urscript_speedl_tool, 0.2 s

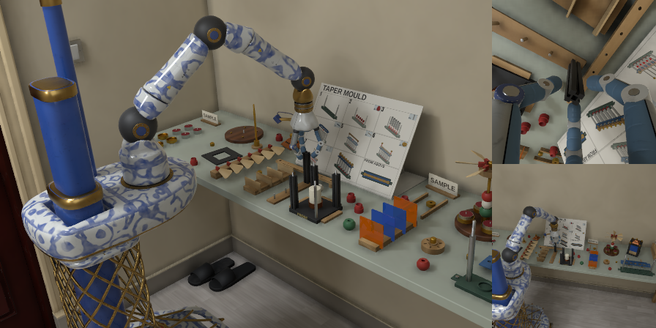R 131 776 1730, 0 100 0, 77 0 64, 35, tips 0 -25 146, 22 13 147, -22 13 146. Base. Camera 891, -3 42 91, 100 8 0

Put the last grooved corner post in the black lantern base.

speedl(in_tool([-0.004, 0.000, 0.146, -0.02, 0.00, -0.02]), a=5)
rq_move(193)
set_thumb([0.000, 0.000, 0.000])
set_index([0.000, 0.000, 0.000])
set_middle([0.000, 0.000, 0.000])
set_base([0.000, 0.000, 0.00])
